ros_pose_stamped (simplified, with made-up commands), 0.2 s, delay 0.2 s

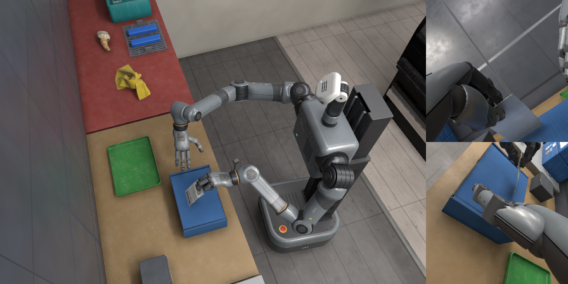R 670 -110 965, 12 -18 -98, 8 98 -17, 50, tips 94 75 65, 33 142 98, 6 143 111, -19 117 116. L 622 106 989, 76 6 -64, -64 -5 -77, 0, tips 17 -43 122, 24 -56 124, 6 -56 124, -14 -43 56. Base. Camera 666 787 2343, -9 -55 -83, -98 18 -2
right_pose: {position: {x: 0.6697, y: -0.1096, z: 0.9654}, orientation: {x: 0.033, y: 0.993, z: -0.089, w: 0.064}}
right_gripper: {position: 0.0503}
right_thumb: {thumb_x: 0.0938, thumb_y: 0.0755, thumb_z: 0.0655}
right_index: {index_x: 0.0332, index_y: 0.1418, index_z: 0.0981}
right_middle: {middle_x: 0.0056, middle_y: 0.1427, middle_z: 0.1109}
right_ring: {ring_x: -0.0190, ring_y: 0.1174, ring_z: 0.1164}
left_pose: {position: {x: 0.6220, y: 0.1056, z: 0.9892}, orientation: {x: -0.665, y: 0.615, z: -0.288, w: 0.309}}
left_gripper: {position: 0.0000}
left_thumb: {thumb_x: 0.0167, thumb_y: -0.0431, thumb_z: 0.1224}
left_index: {index_x: 0.0243, index_y: -0.0559, index_z: 0.1239}
left_middle: {middle_x: 0.0056, middle_y: -0.0557, middle_z: 0.1237}
left_ring: {ring_x: -0.0136, ring_y: -0.0433, ring_z: 0.0561}
base: {forward: 0.0000, left: 0.0000, turn_left: 0.000}

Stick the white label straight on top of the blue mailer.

right_gripper: {position: 0.0508}
right_thumb: {thumb_x: 0.0938, thumb_y: 0.0754, thumb_z: 0.0655}
right_index: {index_x: 0.0329, index_y: 0.1426, index_z: 0.0975}
right_middle: {middle_x: 0.0056, middle_y: 0.1431, middle_z: 0.1106}
right_ring: {ring_x: -0.0187, ring_y: 0.1171, ring_z: 0.1166}
left_pose: {position: {x: 0.6078, y: 0.1048, z: 0.9522}, orientation: {x: -0.665, y: 0.616, z: -0.289, w: 0.308}}
left_thumb: {thumb_x: 0.0177, thumb_y: -0.0493, thumb_z: 0.1203}
left_index: {index_x: 0.0243, index_y: -0.0502, index_z: 0.1220}
left_middle: {middle_x: 0.0056, middle_y: -0.0515, middle_z: 0.1217}
left_ring: {ring_x: -0.0134, ring_y: -0.0434, ring_z: 0.0562}
base: {forward: 0.0001, left: 0.0000, turn_left: 0.000}
